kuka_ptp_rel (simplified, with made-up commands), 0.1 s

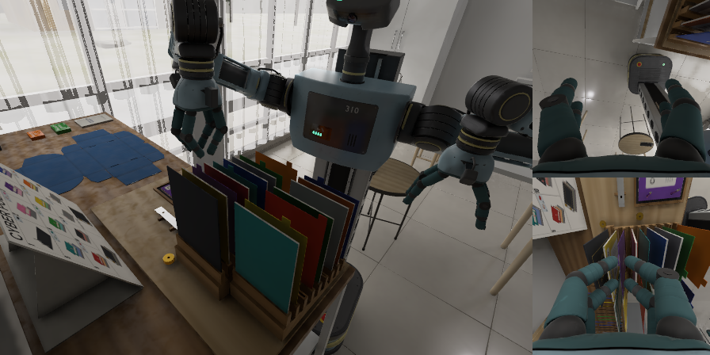R joints 117 35 -88 83 -72 106 66, 495 -155 319, 7 1 -100, -97 24 -6, 8, tips 19 -12 131, 19 12 131, -19 12 131, -19 -12 131. L joints 130 91 -96 141 -63 111 -35, 273 299 233, 0 0 -100, 0 -100 0, 112, tips 19 66 131, 19 -66 131, -19 -66 131, -19 66 131. Torso joints 632. Base. Camera 854 209 576, -72 -42 -55, -53 85 5

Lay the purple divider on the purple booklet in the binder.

R: PTP_REL {A1 -0.93, A2 -0.79, A3 -0.41, A4 0.43, A5 -0.71, A6 -1.15, A7 0.24}
R: GRIP(8.1)
